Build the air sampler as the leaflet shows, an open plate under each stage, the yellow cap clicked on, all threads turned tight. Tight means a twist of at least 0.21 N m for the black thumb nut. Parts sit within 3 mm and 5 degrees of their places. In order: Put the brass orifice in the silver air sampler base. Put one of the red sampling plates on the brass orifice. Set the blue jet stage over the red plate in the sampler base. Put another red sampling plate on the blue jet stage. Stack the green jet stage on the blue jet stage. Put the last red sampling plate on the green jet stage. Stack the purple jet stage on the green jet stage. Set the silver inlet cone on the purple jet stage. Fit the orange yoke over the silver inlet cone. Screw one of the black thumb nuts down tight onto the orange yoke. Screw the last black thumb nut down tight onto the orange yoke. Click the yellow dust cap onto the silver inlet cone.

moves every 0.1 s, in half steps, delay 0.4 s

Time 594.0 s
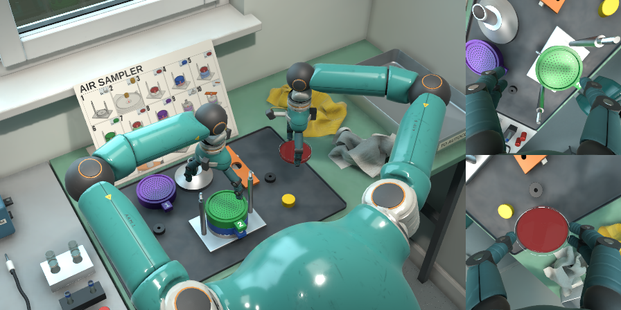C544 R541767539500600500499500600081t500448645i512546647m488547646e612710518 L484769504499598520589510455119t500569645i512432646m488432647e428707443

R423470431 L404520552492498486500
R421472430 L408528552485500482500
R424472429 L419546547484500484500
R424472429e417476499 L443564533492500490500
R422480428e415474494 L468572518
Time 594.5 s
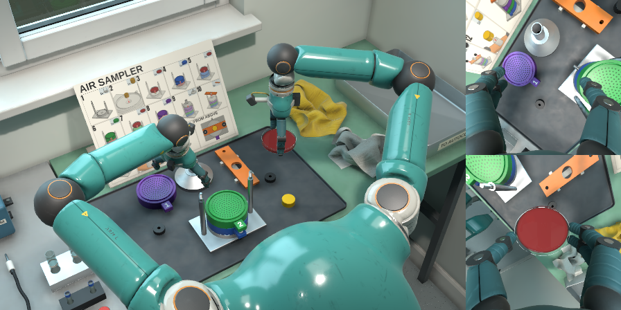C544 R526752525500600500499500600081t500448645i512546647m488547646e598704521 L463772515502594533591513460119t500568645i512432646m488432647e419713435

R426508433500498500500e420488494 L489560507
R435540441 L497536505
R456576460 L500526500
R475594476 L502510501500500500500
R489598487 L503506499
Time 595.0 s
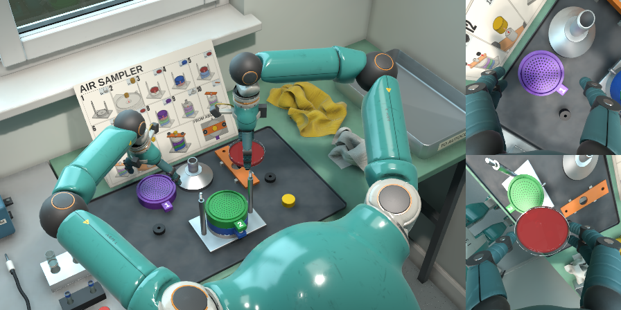C544 R505746506500600500499500600081t500448645i512546647m488547646e575699521 L447787524512596525591500459119t500568645i512432646m488432647e419724438

R497588493
R500564500 L500502500
R500540500
R500522500
R500512500
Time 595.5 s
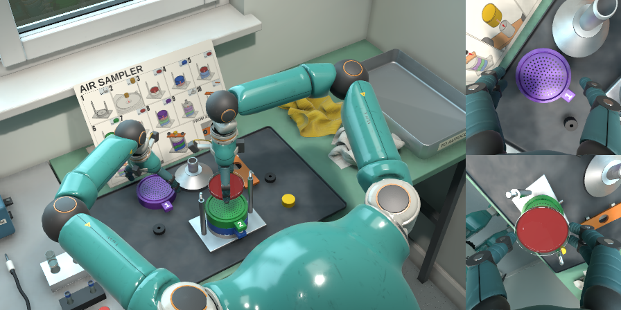C544 R496768498501600500498500600081t500448645i512546647m488547646e566709523 L448792524511596525591500459119t500568645i512432646m488432647e419727438

R500506500e503494499
Re503494499
R500500500
hold
hold
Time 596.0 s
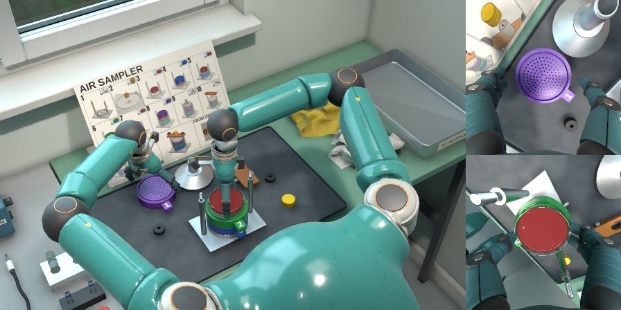C544 R496776498500600500498500600081t500448645i512546647m488547646e566712523 L448792524511596525591500459119t500568645i512432646m488432647e419727438

hold
R502506501
R502514501
R502516501
R500510500
R500508500
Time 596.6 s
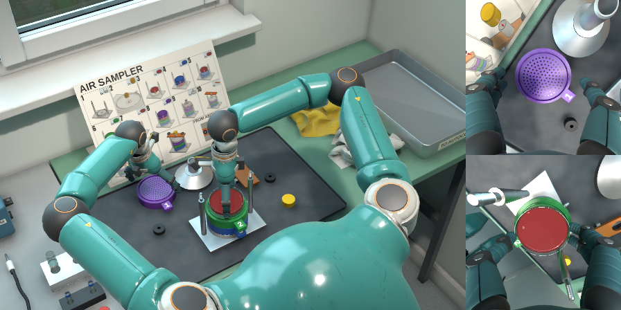C544 R496777498500600500498500600081t500448645i512546647m488547646e566712524 L448792524511596525591500459119t500568645i512432646m488432647e419727438

R500508500
hold
hold
Rt500506500i500496500m500495500 L500516500
Rt500499500i500499500m500499500 L498532499t500494500i500505500m500504500
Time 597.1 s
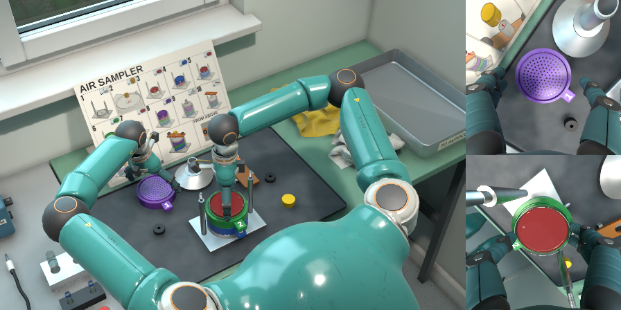C544 R496780498500600500498500600081t500448645i512546646m488547646e566714524 L448792524511596525591500459119t500568645i512432646m488432647e419726438

Rt500498500i500502500m500502500 L498540499t500493500m500505500
Rt500497500i500503500m500503500 L500534500i500505500
Rt500497500i500504500m500504500 L500520500i500505500m500504500
Rt500495500i500507500m500507500 Li500505500m500504500
Rt500498500i500507500m500505500 L500500500t500499500i500505500m500504500
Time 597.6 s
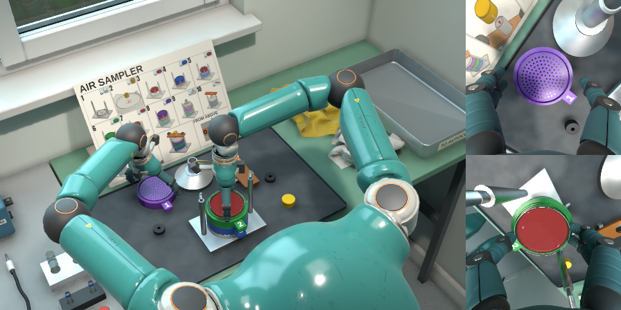C544 R496780498500600500498500600083t500447645i512547646m488547646e566714524 L447796524511596525591500459114t500566646i512435647m488434647e419729439

Rt500500501i500504500 Lt500503500i500501500m500504500
Rt500502500 Lm500504500
Lt500503500m500505500
Lm500500499
Lt500490501i500506501m500504501
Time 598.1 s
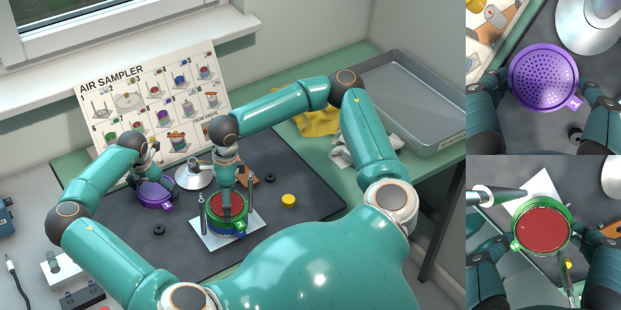C544 R496780498500600500498500600095t500443645i512555646m488554646e566714524 L447800524511596525591500459105t500562645i512441646m488441647e420731439

Lt500483502i500512501m500509501
Lt500476501i500517501m500515501
R500496500 L500496500t500479501m500516501
R500478500 L500474500i500516501m500517501
R500454500 L503448499i500517501
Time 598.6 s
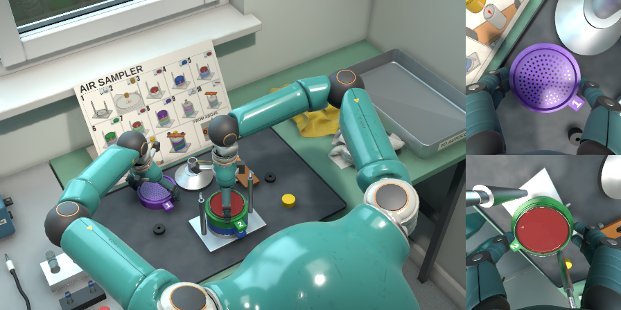C544 R496780498500600500498500600093t500444645i512555646m488554646e566714524 L448800524511596525591500459102t500562646i512443647m488443647e419731439

R501426498501506505500 L511418493e499450495
R502408501500512512500t500504500i500495500m500495500 L523402486
R513402513500516516500t500512500i500488500m500487500 L539398477
R528414528501518517500i500488500 L556410468
R545440550503520518500t500509500i500488500m500487500 L569418462
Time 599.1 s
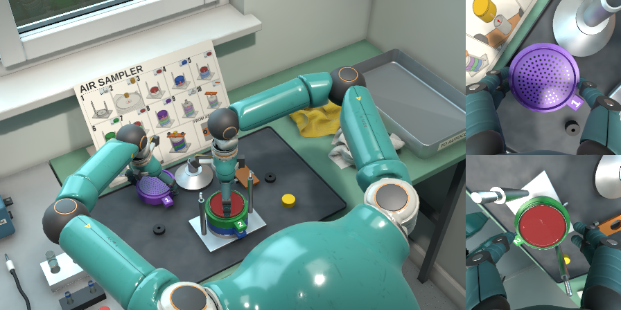C544 R496768498497600500501500600093t500444645i512555646m488554646e568710523 L449788523511596525591500459100t500560646i512443647m488443647e419725438

R562472567503520518500t500505500i500488500m500488500e611494494 L577426457
R571498577501518517500t500504500i500488500m500488500 L580432455
R571510580502516515500t500505500i500488500m500488500 L581434453
R571514580503514514500t500509500i500495500m500495500 L580434455
R572512578505514515500t500512500i500495500m500495500 L580436455e526454506
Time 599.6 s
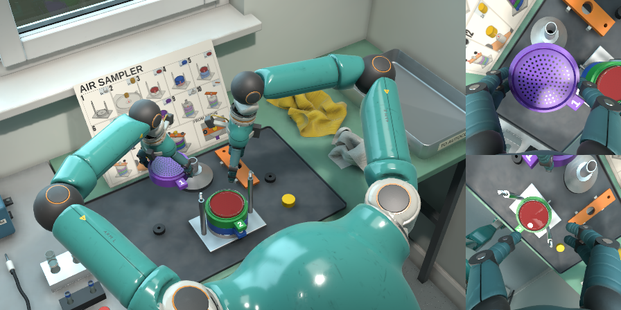C544 R505752508483598503517500599066t500456645i512540646m488539646e588703522 L463767515511596526591500459100t500560646i512443647m488443647e420711435

R571512580505516515500t500505500i500499500m500499500 L584450452e530454508
R570514579505516515500t500503499i500494499m500494499 L583476451e528468512
R567514575504514512500t500503500i500497500m500499500 L565528462e518498517
R563512570504512512500t500505500m500497500 L542576476e505524519
R549510555504510509500t500512498i500494499m500494499 L521598489e498538520
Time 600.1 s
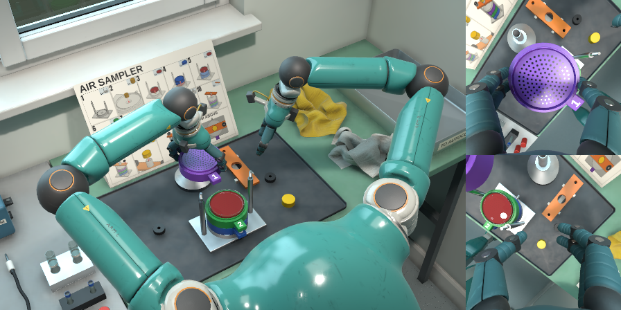C544 R524755530470595510531500595044t500468645i512530647m488528646e616708515 L485750502511596526591501459100t500560646i512443647m488443647e425699436

R533506538503508507500t500501500i500499500m500500501e517506487 L508594495e497544517
R517500519t500500501i500501500m500502500e513496489 L501570498e496536511
Rm500504501 L500544500e497520505
L498528499
L500512500
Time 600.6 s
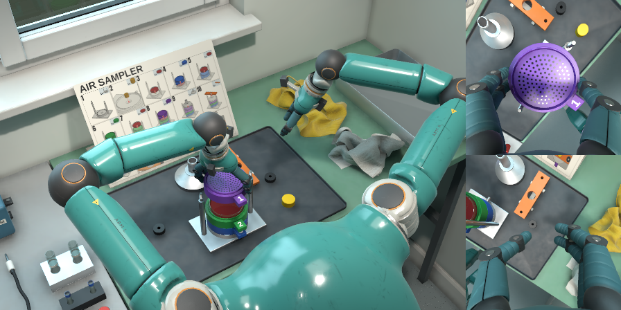C544 R539758547462591517541500591033t500474644i512524646m488524646e629710507 L496769496511596525591500459100t500561646i512443647m488443647e427705441

R500502500
L500502500
hold
L500500500
hold
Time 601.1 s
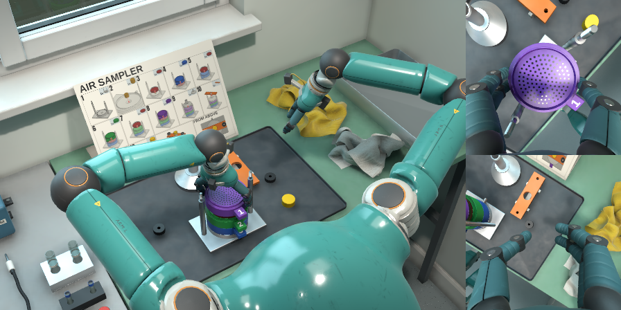C544 R539758547462591517541500591038t500472646i512527646m488527647e630709507 L496775496511596525591500459100t500561646i512443647m488443647e427708442

hold
L500502500497502501500
L499508502496504502500
L499514502
L500516500499500502500
L501514498
L500512500
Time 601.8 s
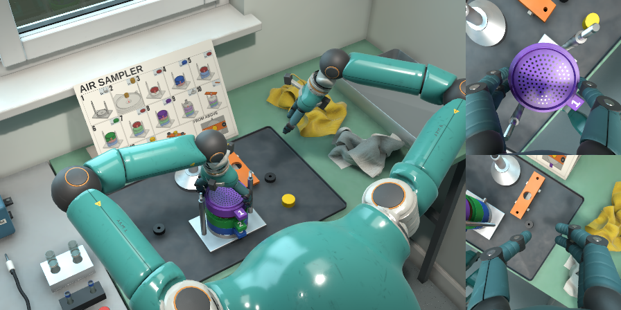C544 R539758547462591517541500591038t500472646i512527646m488527647e630709507 L496776496511597524591500458100t500561646i512443647m488443647e427709443

L500510500
L500508500
hold
hold
R500500500 Lt500485501i500513501m500512501
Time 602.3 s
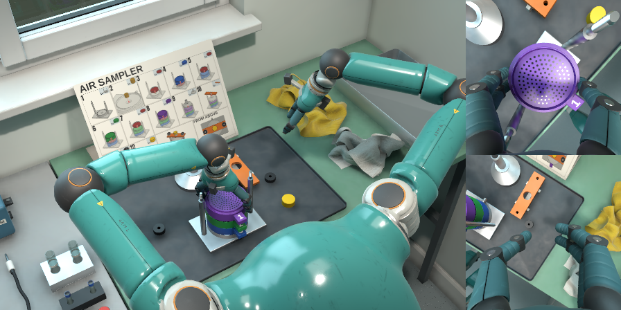C544 R539758547462591517541500591038t500472646i512527646m488527647e630709507 L496780497510597523591501458100t500561646i512443647m488443647e428711444

Lt500495501i500504501m500504501
L500500500t500501500i500499500m500499500
R496500500 Lt500502500i500498500m500498500
R479504497503502499500 Lt500503500i500497500m500497500
R456510495508502495500 L500496500t500504500i500496500m500496500
R430518493511500493500 L500476500t500504500i500494500m500494500
R412522492513500489500 L500452500t500502500
R402526488514500488500 L500424500503496499500i500497500
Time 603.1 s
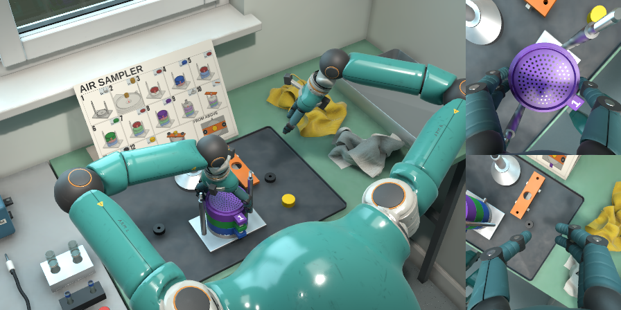C544 R538758547462591517541500591038t500472646i512527646m488527647e629709508 L496780496510597523591501458105t500563645i512441647m488441647e428711444

R400526487513500489500e395506547 L497408498504490498500t500492500i500504500m500504500
R399524489511498493500e397504536 L482402494507486497500t500485500i500512500m500512500
R401524490507496497500e399510528 L463410492507486497500t500487500e480454455
R401526490496490502500e411520521 L434440486507486497500t500492500i500511500m500511500
R400524492488486509500e426524514 L411470482507484497500t500496500i500511500m500511500
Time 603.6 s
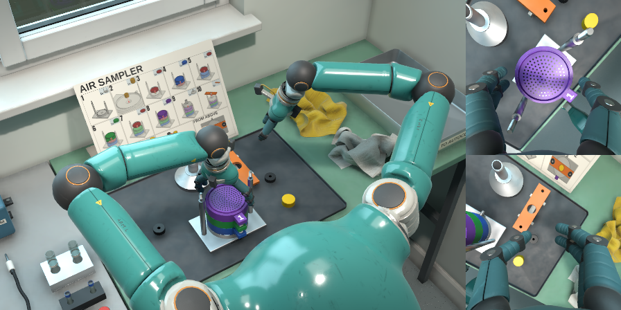C544 R517764545470591527541487590038t500472646i512527646m488527647e606712520 L496768496510596525592501460114t500567645i512435647m488436647e428704441

R402528493484484511500 L397496478507484497500t500497500i500512500m500512500
R406526493484484511500 L394504479507488497500t500495500i500512500m500512500
R420528494487486511500 L394512479505488499500t500493500i500512500m500512500
R438526495490488508500 L394510479504488500500t500491500i500512500m500512500
R462522498 L396510480505488499500t500491500i500512500m500512500
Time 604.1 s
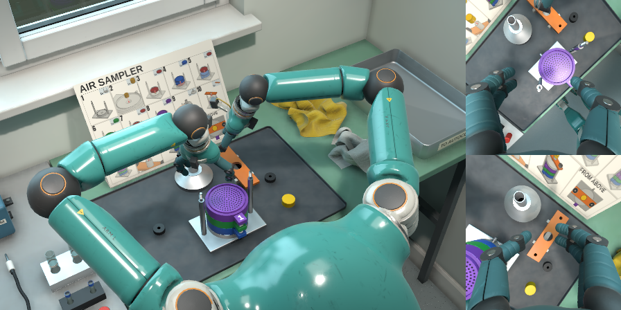C544 R491770542467592522534490594038t500472646i512527646m488527647e583717526 L480752493509594532596500473084t500552646i512451647m488452647e416699424

R479518499 L396510480505488499500t500492500i500505500m500505500e473512416
R492512498 L398510479507486500500t500489500i500505500m500505500
R498508499 L406508481506488501500t500488500i500503500
R502504501 L427508487504492500500t500498499m500504499
L450504491503494499500t500494498i500508498m500508498
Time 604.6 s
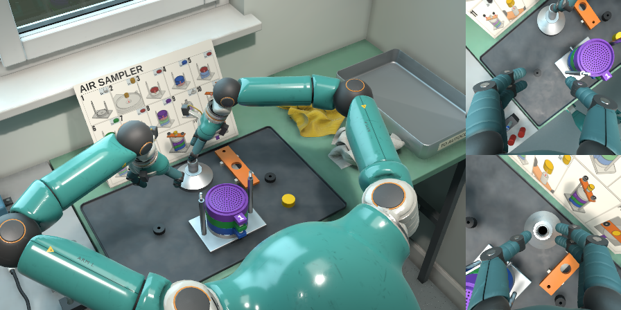C544 R473777541460591510525500597038t500472646i512527646m488527647e571724526 L449755487506592539599500485055t500541646i512469647m488470647e405704401

L474502496t500499500i500501500m500501500
R500500500 L492500498t500491499i500505499m500504499
Lt500499501i500498501m500497501
Lt500497500i500502500m500501500
Lt500501501i500497501m500497501
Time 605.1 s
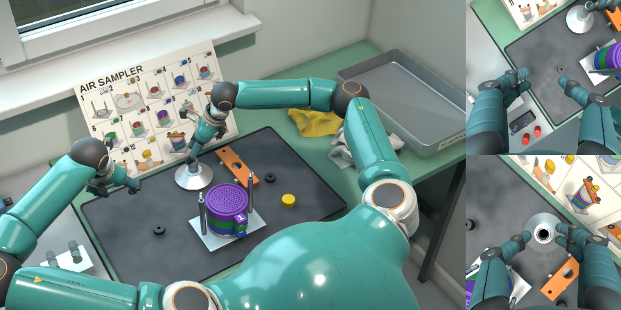C544 R473779540459591510525500597038t500472646i512527646m488527647e571724526 L432756484504591542600500492040t500532644i512474646m488475646e403707389

Li500498500
R500504500
R501520498
R501536498t500505500i500497501m500495500
R501542498t500506500i500496501e502514501
R501538498499500502500t500506500i500495500m500495500
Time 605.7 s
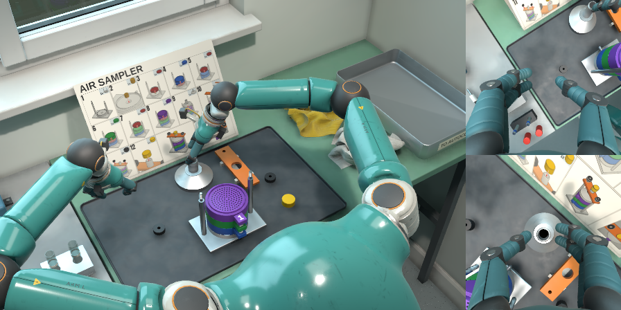C544 R473779540459591510525500597038t500472646i512527646m488527647e571724526 L431756483503591542600500492038t500528645i512473647m488473647e403707389

R501524498t500506500i500494500m500495500
Rt500506500i500494500m500495500
Rt500506500i500494500m500495500
Rt500500499i500494500m500499500
Rt500506497i500496498m500496498
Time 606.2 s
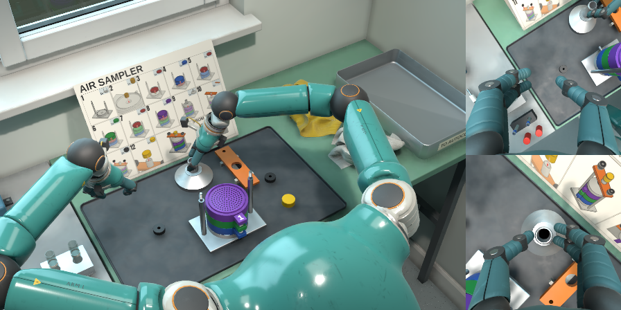C544 R473788540459591510525501597028t500478646i512523647m488522647e571728526 L431756484503591542600500492039t500529646i512473647m488473647e403707389

Rt500515494i500489496m500489496
Rt500523490i500485494m500484494
Rt500518493i500488496m500488496
Ri500488495
Rt500517493i500487495m500487496
R500494500
R500474500t500518492i500486495m500486495
R501448498
R506420490t500519492 L500500500
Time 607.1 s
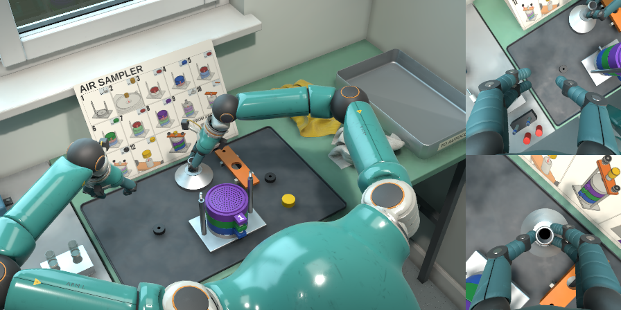C544 R473788540459591510525501597019t500482645i512519647m488518646e571728526 L431756484503591542600500492039t500529646i512473647m488473647e403707389

R512404477t500520491i500484494m500484494
R523404458t500522490i500482493m500483493e526444495
R534416439t500523489m500482493e532444493
R542430425
R546442415
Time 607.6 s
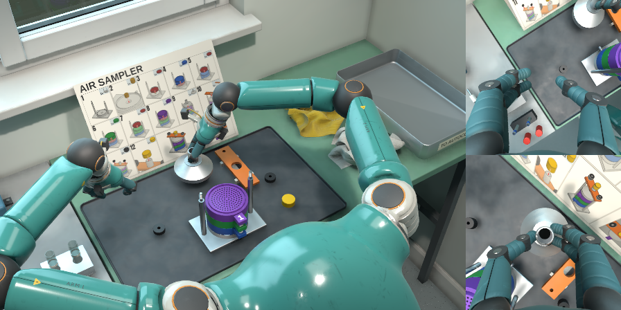C544 R475770536459591510525500597019t500483645i512518647m488518646e573721526 L431756484503591542600500492039t500529646i512473647m488473647e403707389

R547446414
R548448412
R549454410e527462486
R547466414e523462486
R538508432
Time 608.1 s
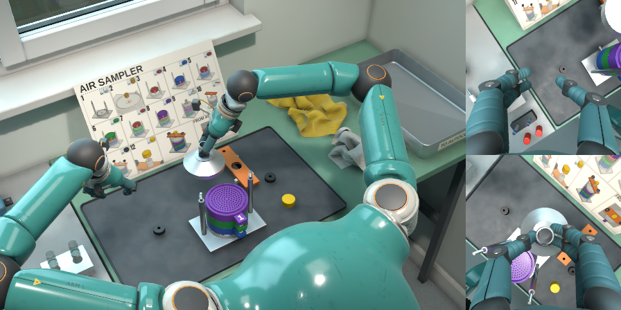C544 R485754518459590511525500597018t500483645i512518647m488518646e583709524 L431756484503591542600500492039t500528646i512473647m488473647e403707389

R527548451
R514556476
R504542493
R501526498
R498514499
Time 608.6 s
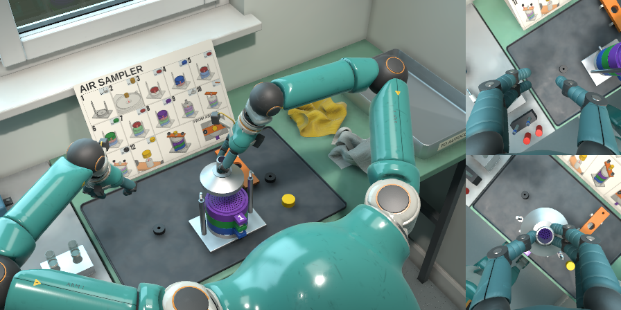C544 R497754497459590511525500597018t500483645i512518647m488518646e589704522 L431756484503591542600500492039t500529646i512473647m488473647e403707389

R500506500
hold
hold
R500500500
hold
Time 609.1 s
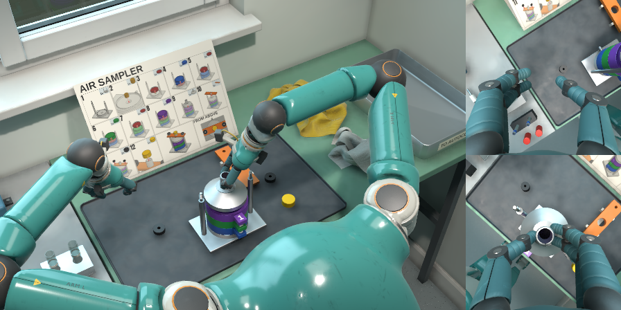C544 R497759497459591510525500597018t500483645i512519647m488518646e588708523 L431756484503591542600500492039t500528646i512473647m488473647e403707389

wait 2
R500500500500500496500
R498504499502500492500
R499508497
R499512497
R501512498501500498500
R500510500
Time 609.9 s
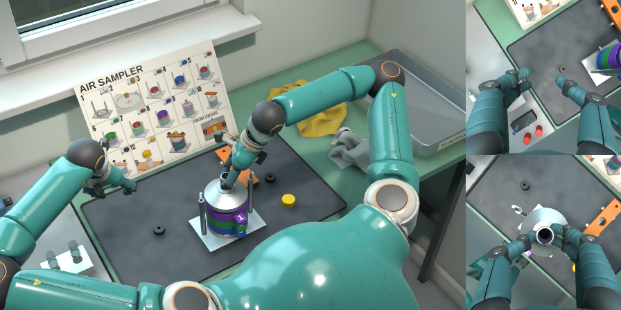C544 R497760497462592511525499597018t500483645i512519647m488518646e587707523 L431756484503591542600500492039t500529646i512473647m488473647e403707389

R500504500500500500500
hold
hold
Rt500511496i500490497m500491497
Rt500501500i500499500m500499500
